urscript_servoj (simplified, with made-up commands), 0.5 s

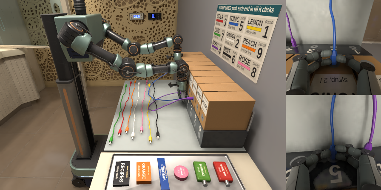R joints 48 -11 45 -3 -86 -84, 666 -112 34, 10 9 -99, -4 100 9, 8, tips 0 -14 130, 12 12 131, -12 12 132. L joints 53 -10 55 -7 -105 -86, 665 147 137, 6 0 -100, 3 100 0, 8, tips 0 14 131, 12 -11 131, -12 -11 131. Torso joints 722. Base. Camera 452 -1080 592, -4 88 -47, 100 3 -3
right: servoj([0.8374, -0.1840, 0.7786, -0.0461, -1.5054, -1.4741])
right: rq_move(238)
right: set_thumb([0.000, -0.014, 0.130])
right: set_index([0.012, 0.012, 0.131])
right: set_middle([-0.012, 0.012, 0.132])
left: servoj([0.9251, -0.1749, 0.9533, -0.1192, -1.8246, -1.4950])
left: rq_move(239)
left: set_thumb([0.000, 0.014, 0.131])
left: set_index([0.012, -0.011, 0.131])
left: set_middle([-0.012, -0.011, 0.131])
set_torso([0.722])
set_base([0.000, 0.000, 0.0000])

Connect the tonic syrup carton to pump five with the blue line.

right: servoj([0.8030, -0.1791, 0.8769, -0.0246, -1.5599, -1.4820])
right: rq_move(203)
right: set_thumb([0.000, -0.022, 0.130])
right: set_index([0.012, 0.021, 0.131])
right: set_middle([-0.012, 0.021, 0.131])
left: servoj([0.9131, -0.1724, 1.0080, -0.1051, -1.8573, -1.4984])
left: rq_move(204)
left: set_thumb([0.000, 0.022, 0.129])
left: set_index([0.012, -0.020, 0.131])
left: set_middle([-0.012, -0.020, 0.131])
